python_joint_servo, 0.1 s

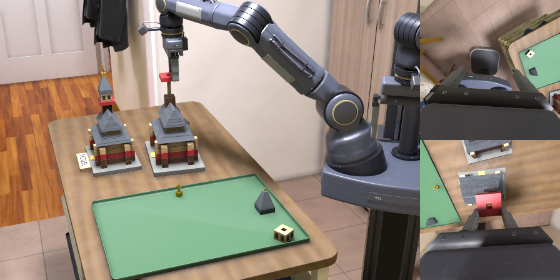R joints 71 28 -65 55 37 93 -57, -49 -712 272, -1 0 -100, -90 -44 0, 50. L joints -48 30 -1 80 -13 85 50, 373 -58 319, 0 0 -100, 0 -100 0, 110. Torso joints 579. Base. Camera 1584 -169 838, -88 -23 -42, -25 97 -1
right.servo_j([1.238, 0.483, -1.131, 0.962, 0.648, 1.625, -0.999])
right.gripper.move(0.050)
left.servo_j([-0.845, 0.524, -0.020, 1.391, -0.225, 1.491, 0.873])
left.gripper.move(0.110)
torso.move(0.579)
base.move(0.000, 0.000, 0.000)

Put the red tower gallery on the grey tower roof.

right.servo_j([1.235, 0.482, -1.131, 0.969, 0.646, 1.619, -1.001])
right.gripper.move(0.038)
